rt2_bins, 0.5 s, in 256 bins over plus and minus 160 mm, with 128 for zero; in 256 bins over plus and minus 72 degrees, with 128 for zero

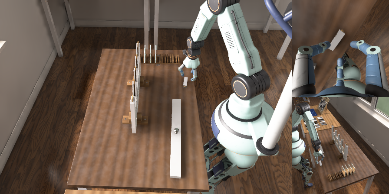R 184 -366 74, 0 -6 -100, -100 8 -1, 59, tips 0 -37 146, 33 19 147, -33 19 146. Base. Camera 414 805 1097, 2 -69 -72, -100 -3 0

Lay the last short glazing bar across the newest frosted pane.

0 126 129 116 133 127 121 148 128 128 128 128 128 128 128 128 128 128 128 128
